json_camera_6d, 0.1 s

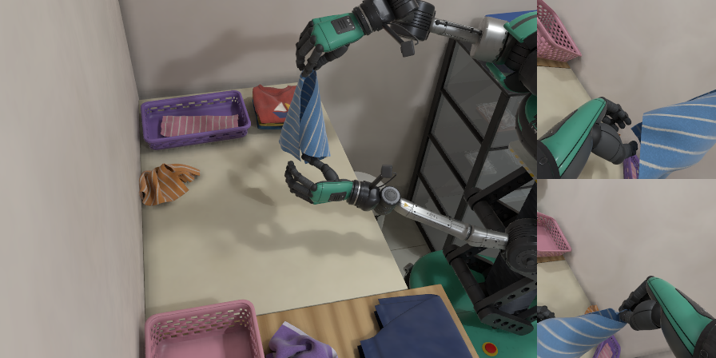R 80 -225 1066, -47 49 73, -80 11 -59, 0, tips 13 42 124, 20 51 126, 2 49 126, -12 47 121, -28 49 109. L 72 -38 1215, -65 -66 37, 74 -46 49, 31, tips 15 -24 124, 21 -69 125, 4 -71 125, -13 -70 122, -27 -72 110. Base. Camera 1772, 0 -72 -69
{"right": {"position": [0.080, -0.225, 1.066], "rotation": [0.368, 0.864, -0.343, -0.799, 0.106, -0.591], "gripper": 0.000, "thumb": [0.013, 0.042, 0.124], "index": [0.020, 0.051, 0.126], "middle": [0.002, 0.049, 0.126], "ring": [-0.012, 0.047, 0.121], "little": [-0.028, 0.049, 0.109]}, "left": {"position": [0.072, -0.038, 1.215], "rotation": [0.149, -0.594, -0.791, 0.742, -0.461, 0.486], "gripper": 0.031, "thumb": [0.015, -0.024, 0.124], "index": [0.021, -0.069, 0.125], "middle": [0.004, -0.071, 0.125], "ring": [-0.013, -0.070, 0.122], "little": [-0.027, -0.072, 0.110]}, "base": [0.000, 0.000, 0.000]}

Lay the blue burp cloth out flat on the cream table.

{"right": {"position": [0.080, -0.224, 1.066], "rotation": [0.368, 0.864, -0.343, -0.800, 0.106, -0.591], "gripper": 0.000, "thumb": [0.018, 0.066, 0.114], "index": [0.020, 0.037, 0.120], "middle": [0.004, 0.040, 0.122], "ring": [-0.012, 0.047, 0.121], "little": [-0.028, 0.049, 0.109]}, "left": {"position": [0.072, -0.042, 1.211], "rotation": [0.157, -0.586, -0.795, 0.742, -0.461, 0.487], "gripper": 0.028, "thumb": [0.015, -0.027, 0.124], "index": [0.021, -0.069, 0.125], "middle": [0.004, -0.070, 0.125], "ring": [-0.013, -0.069, 0.122], "little": [-0.027, -0.071, 0.109]}, "base": [0.000, 0.000, 0.000]}
